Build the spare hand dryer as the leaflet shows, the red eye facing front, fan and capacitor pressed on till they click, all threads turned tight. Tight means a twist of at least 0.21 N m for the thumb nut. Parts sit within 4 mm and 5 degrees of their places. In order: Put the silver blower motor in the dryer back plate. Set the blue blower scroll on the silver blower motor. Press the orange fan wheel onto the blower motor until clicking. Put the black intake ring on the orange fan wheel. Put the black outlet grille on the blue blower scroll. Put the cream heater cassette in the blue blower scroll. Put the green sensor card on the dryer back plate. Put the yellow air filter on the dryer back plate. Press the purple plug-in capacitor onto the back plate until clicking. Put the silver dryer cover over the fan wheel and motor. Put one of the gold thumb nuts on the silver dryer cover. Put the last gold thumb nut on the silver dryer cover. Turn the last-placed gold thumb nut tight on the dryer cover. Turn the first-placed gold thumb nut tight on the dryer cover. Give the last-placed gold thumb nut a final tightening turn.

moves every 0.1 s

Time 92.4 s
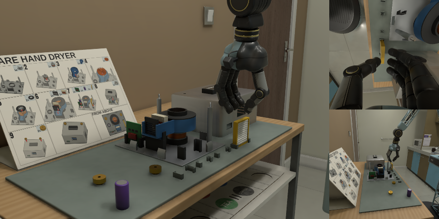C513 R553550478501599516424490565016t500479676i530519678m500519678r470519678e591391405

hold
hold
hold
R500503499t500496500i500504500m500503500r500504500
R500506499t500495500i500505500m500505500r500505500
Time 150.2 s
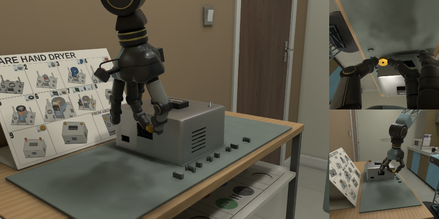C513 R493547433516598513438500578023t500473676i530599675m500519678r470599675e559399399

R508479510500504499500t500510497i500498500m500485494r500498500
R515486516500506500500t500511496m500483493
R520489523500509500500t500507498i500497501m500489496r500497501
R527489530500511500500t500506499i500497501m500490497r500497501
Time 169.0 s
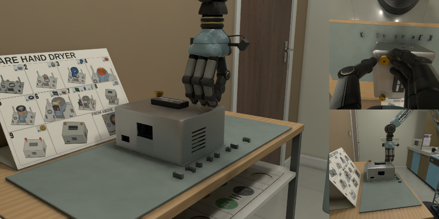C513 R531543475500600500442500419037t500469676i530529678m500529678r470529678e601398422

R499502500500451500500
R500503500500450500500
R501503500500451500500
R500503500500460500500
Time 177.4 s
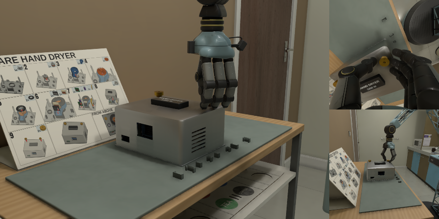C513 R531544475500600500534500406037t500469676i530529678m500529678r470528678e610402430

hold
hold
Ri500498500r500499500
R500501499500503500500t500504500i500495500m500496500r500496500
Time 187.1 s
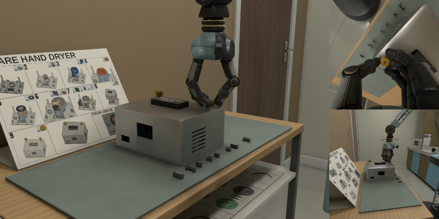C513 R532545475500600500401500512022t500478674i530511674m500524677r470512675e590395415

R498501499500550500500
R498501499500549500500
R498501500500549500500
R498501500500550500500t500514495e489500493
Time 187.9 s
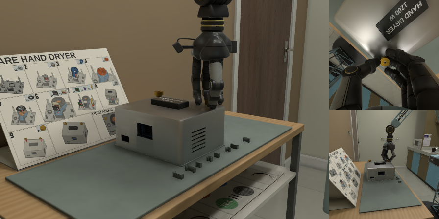C513 R531545474500600500488500599022t500479675i530512675m500524677r470512675e580394407

R499501501500550501500t500512496i500501501m500490498
R499501501500549500500t500510497r500502501
R500501502500549500500t500507498i500502501m500491498r500502501
R500501502500550500500t500505498i500503501m500492498r500503501
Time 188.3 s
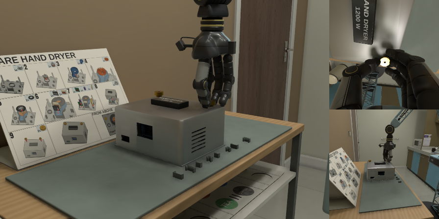C513 R531545474500600500563500578023t500478675i530513676m500524678r470514676e575394404

R500501501500550501500t500503499i500504501m500494499r500504501
R500502501500549501500t500503499i500504501
R500502501500549500500
R500502500500550500500t500507498i500501500m500492498r500500499
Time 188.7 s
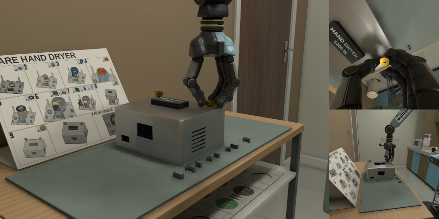C513 R531545474500600500598500518024t500477676i530517677m500524678r470517677e569395400

R500502500500550500500t500510496i500498499m500491497r500498499
R501502500500550500500t500511496i500497499m500490497
R500501500500549500500t500512496i500496499m500490497r500497500
R501501500500535500500t500513495m500489497
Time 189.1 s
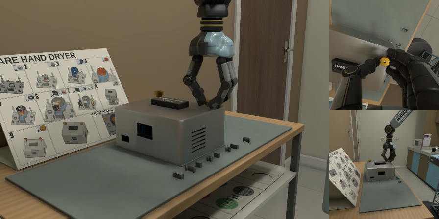C513 R531545475500600500590500457023t500478675i530514676m500523678r470515676e563396396

R501501500500516500500t500512496
Rt500511496m500490498
Rt500510497i500501500m500491498
Rt500508497m500493498r500501500
R501501499500499501500t500504499m500497499
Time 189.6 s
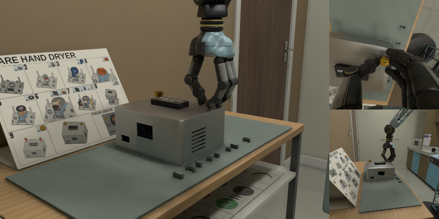C513 R531545475500600500584500446022t500478675i530513676m500523678r470514676e562396396

R501501499500494501500t500500499i500499500m500501500r500501500
R501500499500481500500t500499500i500500499
R500499500500465499500i500501500m500501500r500501500e513497508
R500498500500456500500t500499500i500502500m500502500
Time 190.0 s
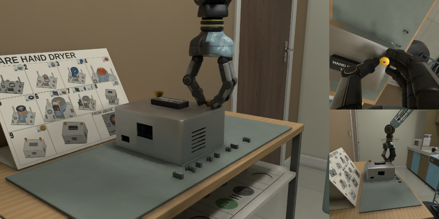C513 R531545474500600500596500472025t500476675i530513675m500524678r470515676e565396397

R501497500500454500500t500498500i500503501m500502500r500502500
R500497499500453500500t500495500i500508501m500506500r500507501
R500498500500453500500t500493500i500512502r500511501
R500499501500453500500t500495500i500511501m500504500r500510501
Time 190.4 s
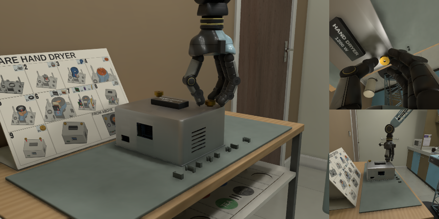C513 R531544474500600500592500540035t500471676i530521677m500529678r470521677e571394401

R500500500500453500500t500498500i500507501m500501500r500507501
R500500499500453500500i500504501m500498500r500504501
R500500500500453500500
R500500501500453500500
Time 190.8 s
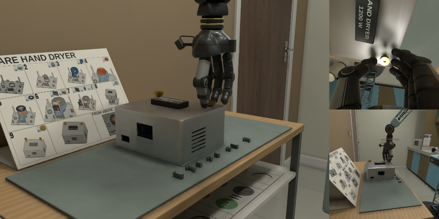C513 R531544474500600500544500590037t500469676i530528678m500529678r470528678e576394404

R500500500500453500500
R501500500500453500500
R501500500500453500500
R500500500500453500500
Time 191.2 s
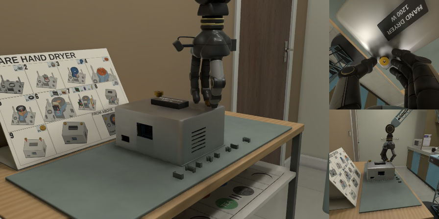C513 R531544474500600500483500599037t500469676i530528678m500529678r470528678e581394407

R500500500500454500500
R500500500500454500500
R500500500500453500500
R500500500500453500500e514502511
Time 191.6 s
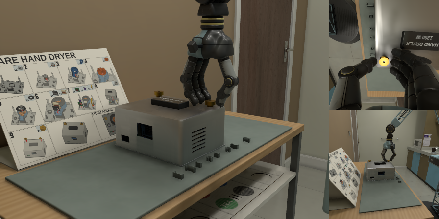C513 R531544474500600500418500558037t500469676i530528678m500529678r470528678e585394410

R500501500500453500500
R501502500500453500500
R500502500500453500500
R500502500500453500500
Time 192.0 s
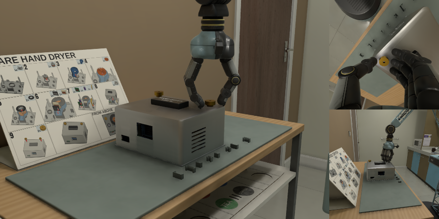C513 R531544474499600500400499500037t500469676i530528678m500529678r470528678e591395415

R500503500500453499500
R500503500500460499500
R500503500500471500500
R501503500500483501500
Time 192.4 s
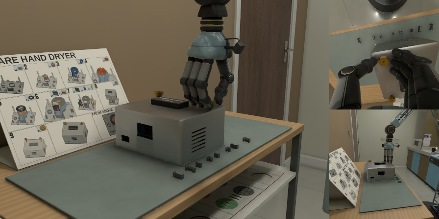C513 R531545474500600500419500441036t500469676i530529678m500528678r470528678e595396418

R500503500500493500500r500501500
Rt500499501
hold
R500503500
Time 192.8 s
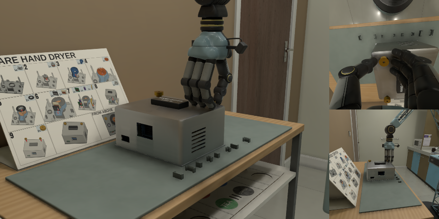C513 R531545474500600500426500432036t500470676i530528678m500528678r470528678e596397419

Rt500502500i500497500m500497500r500497500
R500503501500502501500t500504500i500496500m500496500r500496500
R500503501500505501500m500496500r500496500
R499503500500507501500t500504500i500496500m500496500r500496500
R499503499500517500500t500504500i500496500m500501500r500496500
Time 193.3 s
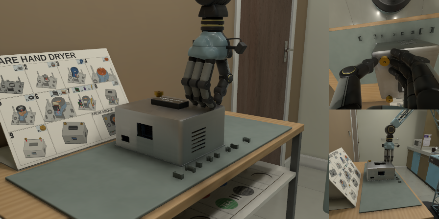C513 R531545475500600500423500436030t500472676i530524678m500525678r470524678e595396418

R499503499500533500500t500504500i500496500m500501500r500496500
R499503499499544501500t500504500
R500503499499548501500t500504499m500497500
R500503499500549501500t500511496i500496498m500493498r500495498
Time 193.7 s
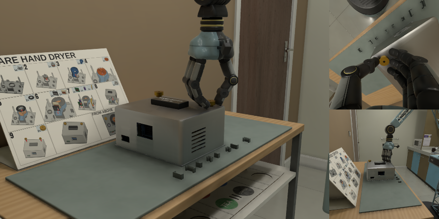C513 R531545475500600500402500478027t500475675i530521678m500525678r470521678e590396415

R499503498500549501500t500517493i500493497m500490497r500492497
R499503498500548501500t500516494
R498503499500548500500i500495499m500490498r500495499
R498502499500548500500t500515495
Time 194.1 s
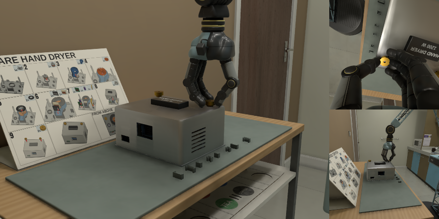C513 R532545475500600500416500554022t500478674i530514675m500524677r470513675e585395411

R497502500500548500500m500489498
R498502500500548501500t500516495i500499500r500499500
R497503501500549500500
R497503501500549500500
